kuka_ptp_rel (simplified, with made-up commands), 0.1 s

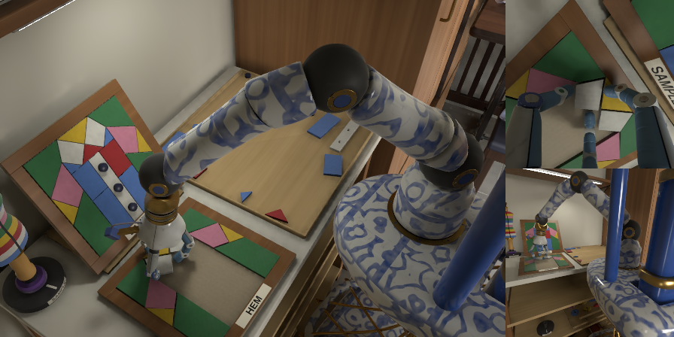R joints -55 43 -8 88 11 42 102, 419 434 30, 8 13 -99, 50 -86 -7, 50, tips 0 -35 146, 29 16 146, -28 16 146. Torso joints 527. Base. Camera -59 680 845, 46 -51 -73, -75 -66 -1

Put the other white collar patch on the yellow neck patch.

PTP_REL {A1 0.02, A2 0.18, A3 0.00, A4 -0.30, A5 0.00, A6 0.13, A7 0.01}
GRIP(52.9)
